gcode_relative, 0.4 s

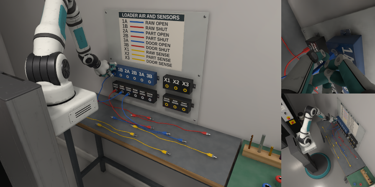R 636 259 1126, 74 0 -68, 21 -95 23, 17, tips 0 -9 144, -14 4 120, 15 22 108, -11 8 149, 20 7 92. Base. Camera -322 -642 1646, 73 51 -46, 55 -83 -4

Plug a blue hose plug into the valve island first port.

G91 G1 X-4.0 Y0.0 Z-0.8 A0.0 B0.0 C0.0 S1.5
M100 (base) 0.9 0.0 -0.1
